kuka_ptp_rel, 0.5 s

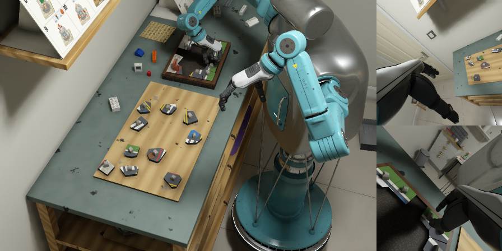R joints 114 76 -124 116 -64 90 57, 290 -357 70, 0 -1 -100, -92 39 0, 13, tips 15 27 125, 15 66 125, 7 44 74. L joints 135 61 -63 107 98 -115 48, 387 310 475, 0 0 -100, -100 0 0, 96, tips 15 12 123, 21 -106 124, 4 -106 125. Torso joints 272. Base. Camera 788 1345 1509, -16 -68 -72, -98 21 2

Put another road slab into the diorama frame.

R: PTP_REL {A1 -2.26, A2 -16.95, A3 4.07, A4 -0.01, A5 -1.75, A6 4.83, A7 -10.63}
R: GRIP(13.1)
